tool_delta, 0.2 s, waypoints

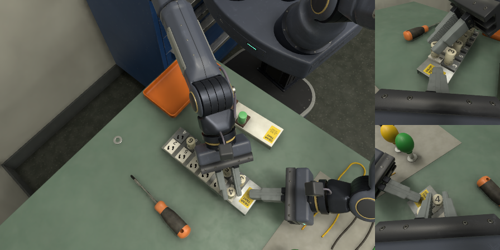R 51 672 146, 18 72 -67, -97 0 -25, 20. L 109 701 144, -87 47 14, 16 1 99, 0. Camera 737, -6 91 42, 100 7 0

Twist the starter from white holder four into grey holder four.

R500501500510500490480 L492501503500497499501
